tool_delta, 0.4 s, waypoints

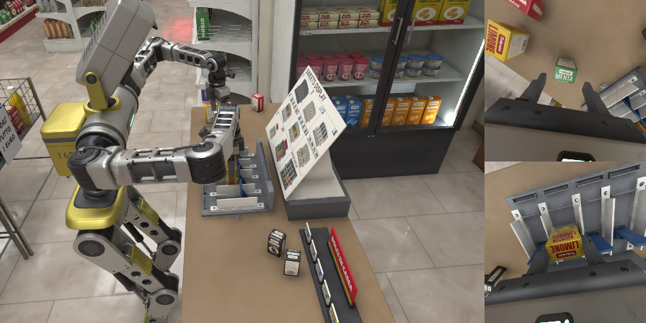R -45 739 930, 0 100 0, -10 0 100, 56. L -103 721 1281, 0 100 0, 59 0 -81, 70. Base. Camera 844, -1 61 79, 100 1 0

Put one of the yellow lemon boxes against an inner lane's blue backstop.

R500500508500500500494 B500500500
